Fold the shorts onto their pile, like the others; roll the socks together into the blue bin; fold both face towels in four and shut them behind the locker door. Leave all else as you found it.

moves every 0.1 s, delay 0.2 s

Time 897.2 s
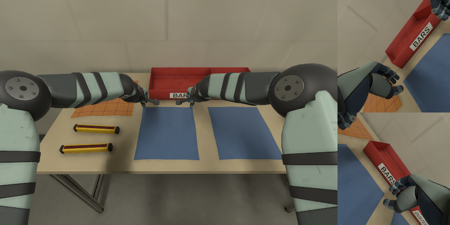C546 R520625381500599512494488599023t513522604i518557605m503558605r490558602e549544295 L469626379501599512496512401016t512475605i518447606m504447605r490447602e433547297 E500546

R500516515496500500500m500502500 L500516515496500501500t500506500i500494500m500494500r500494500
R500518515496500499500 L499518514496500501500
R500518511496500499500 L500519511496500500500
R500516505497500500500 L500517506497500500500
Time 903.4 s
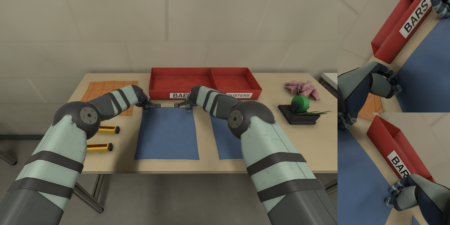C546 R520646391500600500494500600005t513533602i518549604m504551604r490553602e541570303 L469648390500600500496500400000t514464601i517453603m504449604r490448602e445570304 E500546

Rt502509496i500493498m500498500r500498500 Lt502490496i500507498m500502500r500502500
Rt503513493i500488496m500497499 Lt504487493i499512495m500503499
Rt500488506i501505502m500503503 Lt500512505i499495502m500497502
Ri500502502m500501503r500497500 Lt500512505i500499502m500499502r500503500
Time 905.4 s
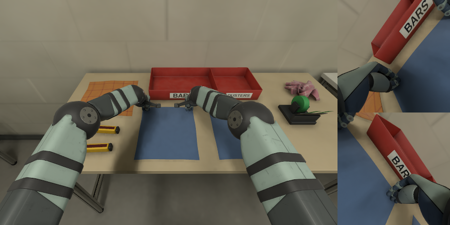C546 R520646391500600500494500600000t511549599i518540603m503538603r490542602e541570303 L469648390500600501496501400000t512458603i518456605m503457605r490458602e445570304 E500546

Rt505516489i499488493m501496497
Rt506519486i498486492m501495497 L500499498
Rt505520485i498485492 Lt505473480i498518490
R501499498t504513492i500490494m500501500 Lt503479486i499513493m499508496
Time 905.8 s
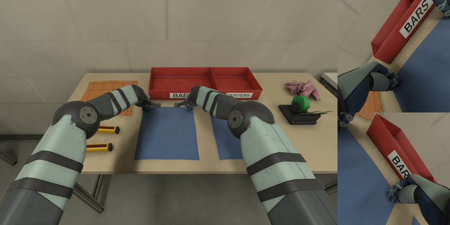C546 R520646391500600500493500600000t511551598i517539603m504534600r490542602e541569302 L469648390500600501496501400000t512456602i518459604m505457605r490458602e445570303 E500546

R501500498t502506498i500494496m499502501 L499500498t502486491i500508496m498506498
R500501498t501498502i501499497m499505502 L499501497t501494495i502504499m499503499
R500501497t501490506i502504500m499508504 L499502497t501503499i503498502m500500501
R500501497t500488506i500505501m499506503 L499502496499500500500t499507501i500496502
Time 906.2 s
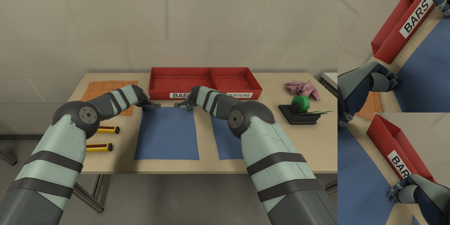C546 R520646391500600500494500600000t511551599i518539602m504535601r490542602e541569303 L469648390500600501496501400000t511455601i519459604m502457605r490458602e445570304 E500546

R501500497 L500502495
R501501496t499493503i500500501m499504502 L500503495
R500501495t501502499i499494499m500501501 L500503494
R500501494t502508494i499491497m500499500 L500503493t498504501
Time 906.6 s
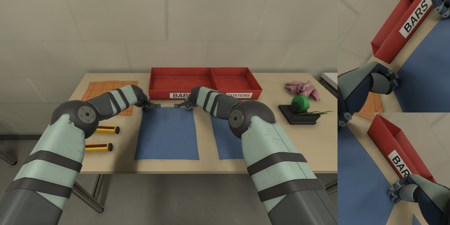C546 R520646391500600500494500600000t512550601i519542602m503537602r490542602e541569303 L469648389500600501496501400000t512457600i520457606m502458605r490458602e445569304 E500546

R500501493500500500500t501502498i498494498m500501501 L500503493
R500501494t501495502i498499501m500502502 L500503494
R500500495t505518485i496487494m501495497 L499503494t498504501m501499500
R501501496i497485493m501495497
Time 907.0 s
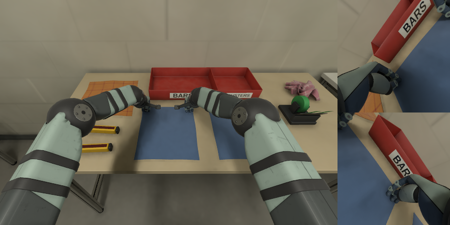C546 R520646389500600501494499600000t512552599i519538602m503537602r490542602e542567303 L469648388500600501496501400000t512457599i520456606m502458605r490458602e444568304 E500546

Rt504514490i498487494m500497499
Rt503510494i499490494m500499500 L500503497
Rt502502500i500496496m499502501
Rt502494505i502501499m499505503
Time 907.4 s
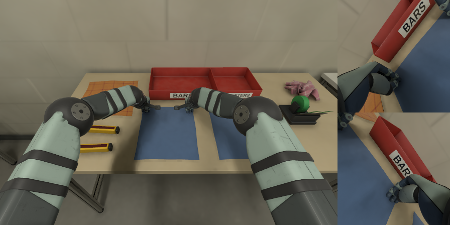C546 R520646388500600501494499600000t510553598i517537603m504535601r490542602e543566303 L469648387500600501496501400000t512458599i520456606m503458605r490458602e443567304 E500546

Rt501491505i502502500m499506503
Rt500487506i501505501m499506503 Lt497504501m500499500
R500499499t499487504i501503499 L500502497i501500500
R500496499t499485505i501504500m499507503r500502500 L500499497t497507502i500498501m500498501r500498500
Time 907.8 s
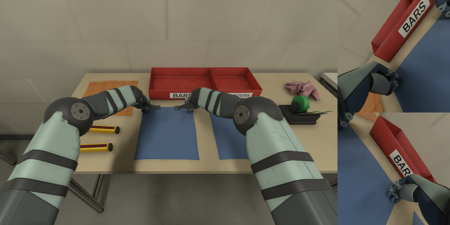C546 R520647388500600500494500600000t512551601i519538602m503536602r490542602e543566302 L469648387500600501496501400000t512458599i520455606m503459604r490458602e443567304 E500546

R500491499t498484505i501502500m499507503 L500494498t497512502i501495501m500494501r500494500
R500486499t497481505i502507501m499510502r500506500 L500487498t497514502i500493501m500493501r500493500
R501482498t497484505i502506502m499508502r500502500 L500481498t497512502i500495501m500493501
R501479497t497481505i502509502m499510502r500505500 L500478498t499508501i499495500m500495500r500495500
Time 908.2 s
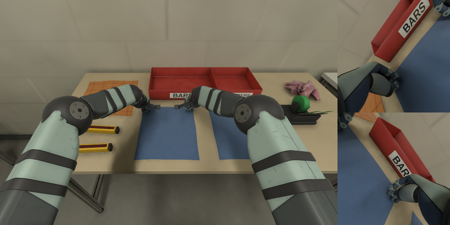C546 R520644388500600500494500600000t512548601i520540601m503538602r490544602e543564302 L469646386500600500496500400000t511464600i521452607m503456605r490455602e443566303 E500546

R501477497501500500500i502505501r500502500 L499477497501500500500t501505501m500495500r500496500
R503477495501499500500t496480505i501509502m499511503r500505500 L496476494502500500500t501504501i498496499m500495500r500495500
R507476490502499500500t497488503i500502501m499504502r500499500 L492476489502501500500t501503502i499498499
R512476485502499501500t499494501i499504502m501504501r500502500 L487475485502501500500t501504501i499496499m500495500r500495500
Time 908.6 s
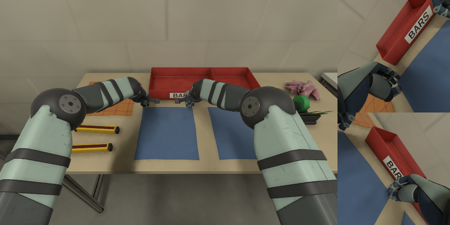C546 R521636387500600501493499600000t511537605i522546602m502546603r490548602e544558300 L468637386500600501496501400014t510474602i520447607m503449605r490449602e441560302 E500546

R516475481502499501500t501499499i499499501m501500500r500499500 L482475480502501500500t501502501i499498499m500497500r500497500
R520475476502499500500t502496499i499503501m501503500r500504500 L478475476502501500500t501505501i499495500m500495500r500495500
R524475472502499500500t502501499i499499501m500498500r500499500 L474474472502501500500t501502501i499498500m500497500r500497500
R527475468502499500500t501498499i499502501m500502500r500502500 L471473468502500500500t501505501i499495500m500495500r500495500
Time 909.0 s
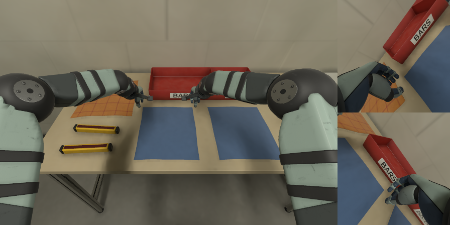C546 R527624379499600505492495600009t510529606i521550604m503550605r490550602e553542294 L461625378500600505494505400022t511478604i518443606m503443605r490443602e429545295 E500546

R529475466502499500500 L469474465502500500500t501502500i499498499m500498500r500498500e461480472
R529476466502499500500t501495499i499505500m500506500r500506500 L469476466501501500500t501505500i500495499m500495500r500495500
R526480470t501498499i498501500m500501500r500502500 L472479469501501500500t501501500i500499500m500499500r500499500
R520485477t501496500i499504501m500503501r500504500 L478484476t500504500i500496500m500496500r500496500
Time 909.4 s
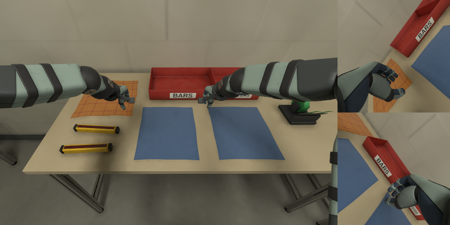C546 R538615367499600508490492599012t511527605i520551605m503552605r489551602e563532285 L449615366500600508493508401030t512482604i517440605m503440605r490439602e416537286 E500546

R514490484500500500500t501494500i499506501m501505501r500506500 L485490484t500503500i500497500m500497500r500497500
R507495492t501491500i499509500m501509500r500509500 L493496492500500500500t500503500i500497500
Rt501490500i499510500m500510500r500510500 Lm500498500r500498500
R500500500500500500500
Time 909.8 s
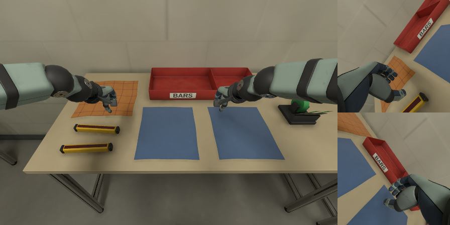C546 R546609359499600509490491599022t512522605i518557605m503557606r489557602e572525276 L441609358501600509493509401037t512486604i518436605m503436605r490435602e405533276 E500546

Rm500504500
Rt500498500
hold
L500498499
hold
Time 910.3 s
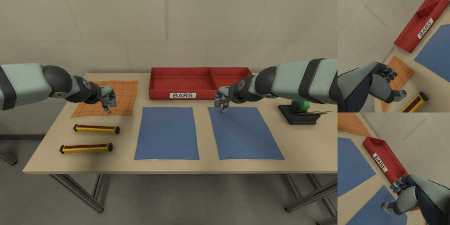C546 R546609359499600509490491599039t513514605i517565605m503565605r489566602e572525275 L441609357501600509493509401039t513486604i518435605m503434605r490434602e405533275 E500546

L500499500
hold
hold
hold
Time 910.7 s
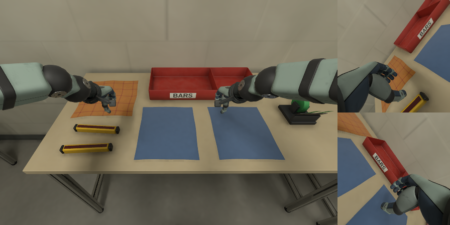C546 R546609359499600509490491599039t513513605i517565605m504565605r489566602e572525275 L441609358501600509493509401039t513486604i518435605m503434605r490434602e405533275 E500546

R501497498e503500502 L501496499e500498502
R501490499e503494502 L501490499e500492502
R500483499e501486502 L500483498e501485502
R500476499e499480501 L500477498e501480500
R500473498e499478500 L500473498e501478500
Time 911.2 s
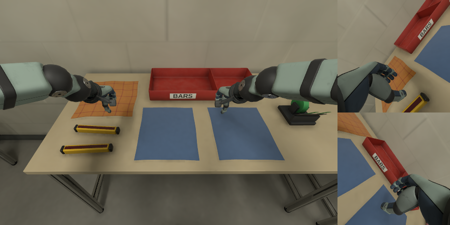C546 R546609359499600509490491599040t513513605i517565605m504565605r489566602e573525275 L441609358501600509493509401039t513486604i518435605m503434605r490434602e405533275 E500546

R500475498e499479501 L500474499e501478501
R500477499e499480502 L500477499e502479501
R500479500e499481502 L500480499e502480502
R500480499e499481502 L500480499e501481502
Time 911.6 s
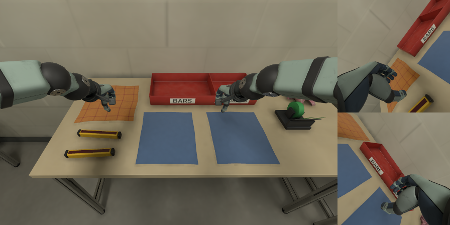C546 R546607359499600509490491599040t513513605i517565605m504565605r489566602e573524274 L441607358501600509493509401039t513486604i518435605m503434605r490434602e405532274 E500546

R500480499e499481502 L500480499e501481502
R500480499e499481502 L500480499e501481502
R500481498e499482503 L501481499e501482503
R500485498e500484505 L501485499e500483504
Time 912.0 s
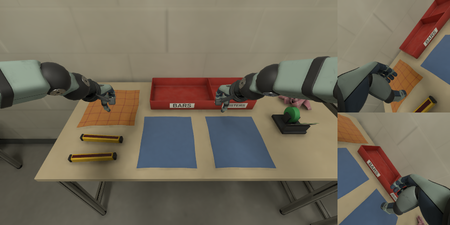C546 R546607359499600509490491599040t513513605i517565605m504565605r489566602e573524274 L441607358501600509493509401039t513486604i518435605m503434605r490434602e405532274 E500546

R501492499e500490505 L500492499e500490504
Le500497502
hold
hold
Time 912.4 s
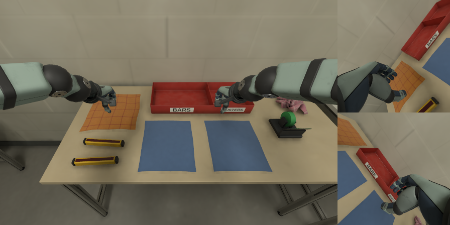C546 R546609359499600509490491599040t513513605i517565605m504565605r489566602e573525275 L441609358501600509493509401039t513486604i518435605m503434605r490434602e405533275 E500546

hold
hold
B499501502
B497503507
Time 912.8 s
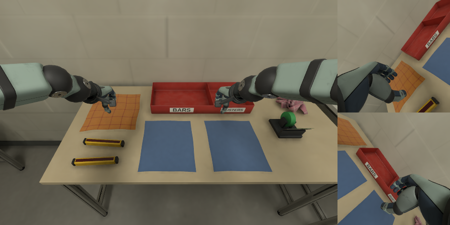C546 R546609359499600509490491599040t513513605i517565605m504565605r489566602e573525275 L441609358501600509493509401039t513486604i518435605m503434605r490434602e405533275 E500546

B493506514
B490510521
B487513528
B484516535
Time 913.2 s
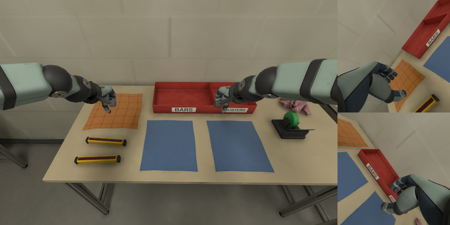C546 R546609358499600509490491599040t513513605i517565605m504565605r489566602e572525274 L440609357500600509493509401039t513486604i518435605m503434605r490434602e404533274 E500546

B480518541
B477520546
R499499498 B475523551
B473525557
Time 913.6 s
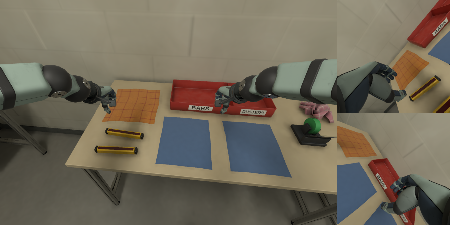C546 R546609358499600509490491599040t513513605i517565605m504565605r489566602e573525274 L441609357501600509493509401039t513486604i518435605m503434605r490434602e404533274 E500546

B470527562
B467528567
B465530570
L500498497 B463532574
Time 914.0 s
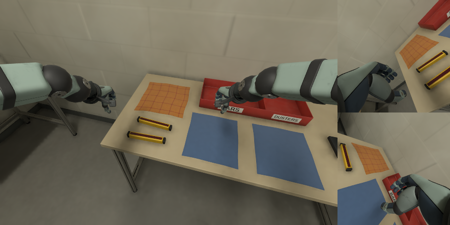C546 R546609358499600509490491599040t513513605i517565605m504565605r489566602e573525274 L441609357501600509493509401039t513486604i518435605m503434605r490434602e404533274 E500546

B462533577
B461534580
B460534582
B459535583
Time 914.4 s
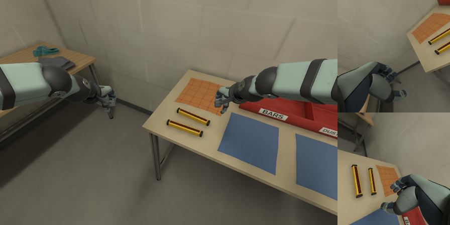C546 R546609358499600509490491599040t513513605i517565605m504565605r489566602e573525274 L441609357501600509493509401039t513486604i518435605m503434605r490434602e404533274 E500546

B458536583
B458536584
B458535584
B458535584
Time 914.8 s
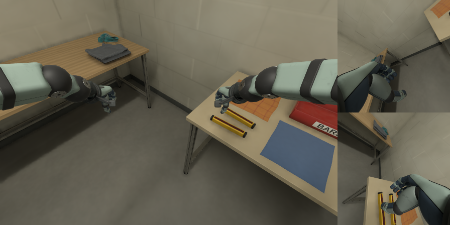C546 R546609358499600509490491599040t513513605i517565605m504565605r489566602e573525274 L441609357501600509493509401039t513486604i518435605m503434605r490434602e405533274 E500546

B459535582
B460534580
B462533578
B463532575
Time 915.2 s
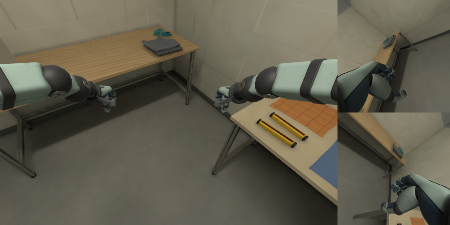C546 R546609358499600509490491599040t513513605i517565605m504565605r489566602e574525274 L441609357501600509493509401039t513486604i518435605m503434605r490434602e405533274 E500546

B465531571
B467529568
B469527564
B472525558
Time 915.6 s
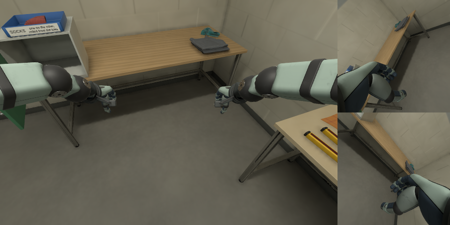C546 R546609359499600509490491599040t513513605i517565605m504565605r489566602e574525274 L441609358501600509493509401039t513486604i518435605m503434605r490434602e405533274 E500546

B474523553
B477521548
B480519542
B483516536
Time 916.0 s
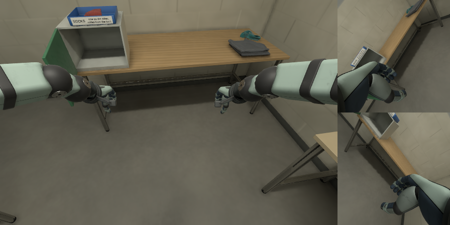C546 R546609359499600509490491599040t513513605i517565605m504565605r489566602e574525275 L441609358501600509493509401039t513486604i518435605m503434605r490434602e405533275 E500546

B486513530
B489510523
B492507516
B496505509
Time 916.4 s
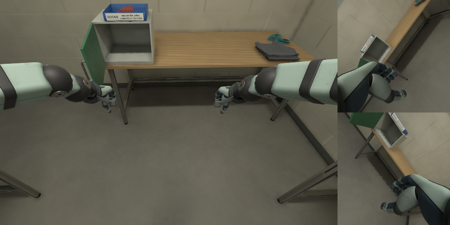C546 R546609359499600509490491599040t513513605i517565605m504565605r489566602e574525275 L441609358501600509493509401039t513486604i518435605m503434605r490434602e405533275 E500546

B499502504
B502503505
B505506510
B508510517
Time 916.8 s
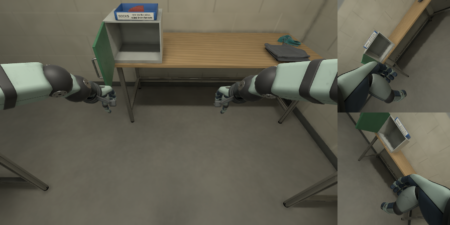C546 R546609359499600509490491599040t513513605i517565605m504565605r489566602e574525275 L441609358501600509493509401039t513486604i518435605m503434605r490434602e405533275 E500546

B510514525
B513519532
B516522538
B518526543
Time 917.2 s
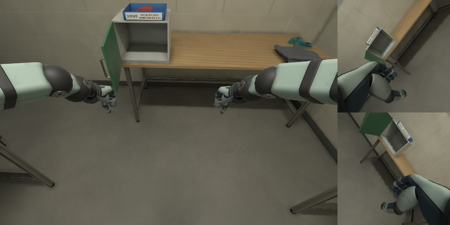C546 R545609359499600509490491599040t513513605i517565605m504565605r489566602e572525275 L440609358500600509493509401039t513486604i518435605m503434605r490434602e404533275 E500546

B520529549
B523532555
B525535561
B526539565
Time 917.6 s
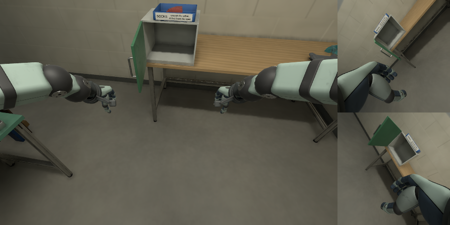C546 R546609359499600509490491599040t513513605i517565605m504565605r489566602e572525275 L440609358500600509493509401039t513486604i518435605m503434605r490434602e404533275 E500546

B527541568
B529543572
B530545576
B531547579
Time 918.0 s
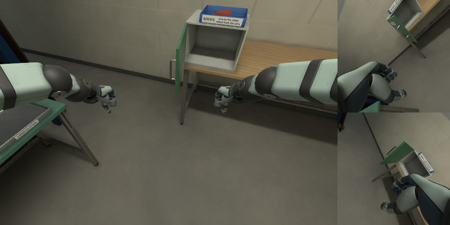C546 R546609359499600509490491599040t513513605i517565605m504565605r489566602e573525274 L440609358500600509493509401039t513486604i518435605m503434605r490434602e404533274 E500546

B532549581
B533550583
B533550584
B533550584
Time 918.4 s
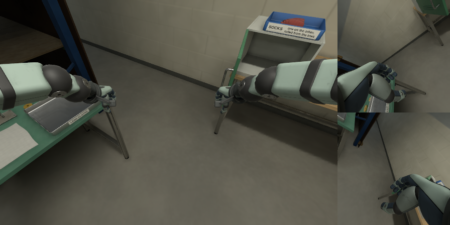C546 R546609359499600509490491599040t513513605i517565605m504565605r489566602e573525274 L440609357500600509493509401039t513486604i518435605m503434605r490434602e404533274 E500546

B533551584
B533551584
B532549583
B532548581
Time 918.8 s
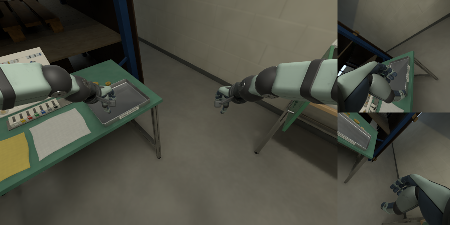C546 R546609358499600509490491599040t513513605i517565605m504565605r489566602e573525274 L441609357501600509493509401039t513486604i518435605m503434605r490434602e404533274 E500546

B531547578
B530545576
B529543573
B528541569
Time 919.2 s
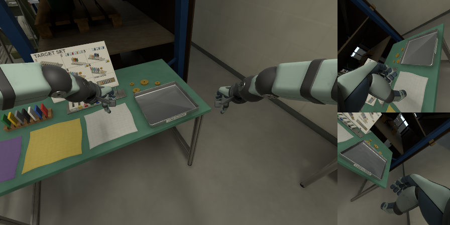C546 R546609358499600509490491599040t513513605i517565605m504565605r489566602e573525274 L441609357501600509493509401039t513486604i518435605m503434605r490434602e404533274 E500546

B526538564
B524535560
B522532555
B520529549
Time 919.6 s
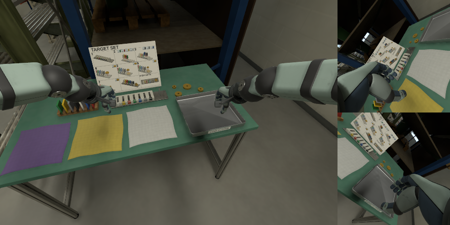C546 R546609358499600509490491599040t513513605i517565605m504565605r489566602e574525274 L441609357501600509493509401039t513486604i518435605m503434605r490434602e405533274 E500546

B518526543
B516522538
B513518531
B510514524
